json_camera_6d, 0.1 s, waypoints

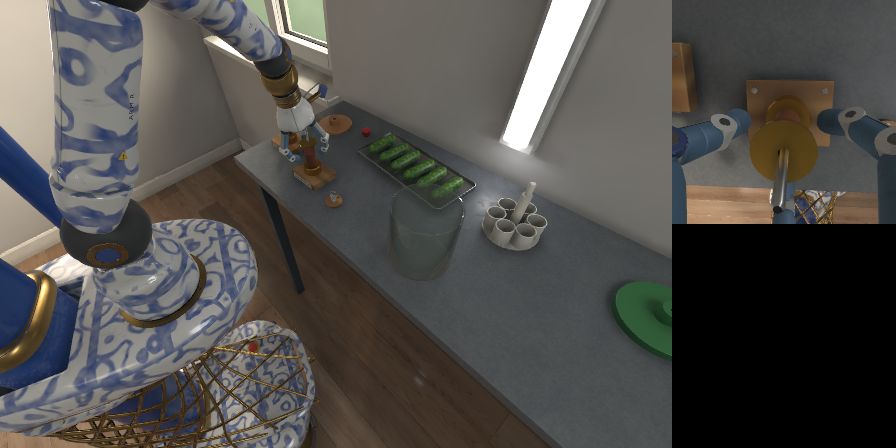R -74 -195 816, 20 51 84, 21 82 -54, 58, tips 0 -37 146, 32 19 146, -32 18 146. Base. Camera 572, -9 -66 -75
{"arm": {"position": [-0.074, -0.195, 0.816], "rotation": [0.958, -0.280, -0.057, 0.206, 0.815, -0.541], "gripper": 0.058, "thumb": [0.000, -0.037, 0.146], "index": [0.032, 0.019, 0.146], "middle": [-0.032, 0.018, 0.146]}, "base": [0.000, 0.000, 0.000]}

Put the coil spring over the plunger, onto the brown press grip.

{"arm": {"position": [-0.079, -0.236, 0.769], "rotation": [0.958, -0.280, -0.056, 0.207, 0.815, -0.541], "gripper": 0.059, "thumb": [0.000, -0.038, 0.146], "index": [0.033, 0.019, 0.146], "middle": [-0.033, 0.019, 0.146]}, "base": [0.001, 0.000, 0.000]}
